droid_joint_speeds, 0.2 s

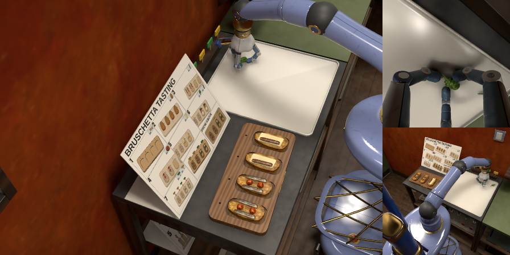R joints 4 65 -18 56 19 62 67, 663 -134 2, 0 0 -100, 3 -100 0, 27, tips 0 -20 131, 19 10 131, -20 11 132. Torso joints 505. Base. Camera 186 1116 1309, 31 -54 -78, -90 -43 -7

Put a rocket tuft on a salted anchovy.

[0.00, -0.03, 0.00, 0.02, 0.00, 0.01, 0.00, 0.92, 0.000, 0.000, 0.000, 0.000, 0.000, 0.000, 0.000, 0.000, 0.000, 0.000, 0.000, 0.000, 0.00]
